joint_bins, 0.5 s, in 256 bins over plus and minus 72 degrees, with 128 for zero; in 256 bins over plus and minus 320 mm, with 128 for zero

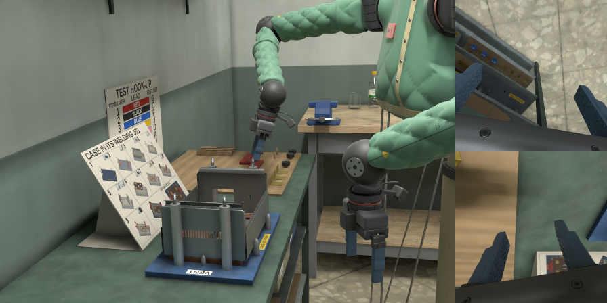R joints 80 65 -117 138 40 -70 92, 503 -275 149, 29 -3 -96, 10 99 0, 55. L joints 85 83 -124 129 62 -61 53, 453 456 102, 0 0 -100, 0 100 0, 110. Torso joints 909. Base. Camera 871 1358 583, -16 -96 -24, -98 18 -4

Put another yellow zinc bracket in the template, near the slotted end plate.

114 145 122 130 108 130 152 127 128 128 128 128 128 128 128 255 128 128 128 128
